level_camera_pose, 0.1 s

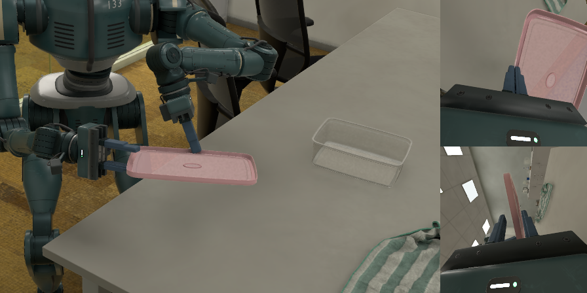R -117 728 1214, 92 -11 -37, 2 97 -23, 33. L 11 743 1311, 40 87 -28, -1 -30 -95, 0. Camera 959, 4 49 87, 100 -9 0
R471682554592489463502597477033 L503686578540587472499470405000

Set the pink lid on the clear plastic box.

R471682554593491463501597478030
